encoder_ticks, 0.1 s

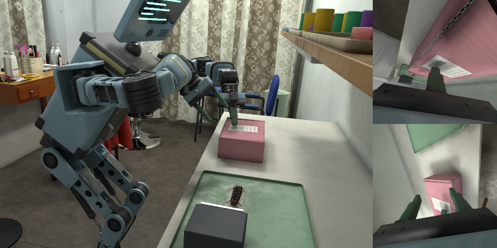R joints 132 39 -84 130 59 -94 -3, 520 -134 178, 70 0 -71, -71 -1 -70, 70. L joints 126 32 -91 99 92 -49 0, 577 8 104, 26 -60 -76, 92 39 1, 0. Torso joints 314. Base. Camera 652 -1235 484, -21 93 -31, 97 23 4
3553,2496,1094,3525,2714,976,2017,70,3480,2415,1010,3180,3093,1491,2049,0,314,0,0,2048

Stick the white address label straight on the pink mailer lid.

3554,2494,1094,3524,2714,975,2017,70,3499,2454,1038,3196,3134,1454,2018,12,314,0,0,2048
